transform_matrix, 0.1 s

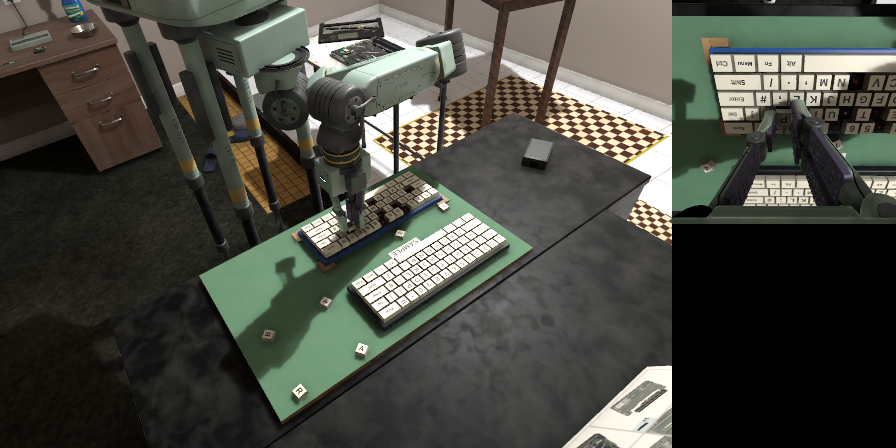R 543 -179 64, 0 0 -100, 29 96 0, 16. Base. Camera 949 -620 635, -51 51 -69, 77 63 -10
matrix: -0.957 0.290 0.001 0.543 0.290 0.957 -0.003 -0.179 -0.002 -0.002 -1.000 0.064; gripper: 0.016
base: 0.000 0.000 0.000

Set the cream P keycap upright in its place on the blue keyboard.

matrix: -0.957 0.290 0.001 0.543 0.290 0.957 -0.003 -0.179 -0.002 -0.003 -1.000 0.057; gripper: 0.010
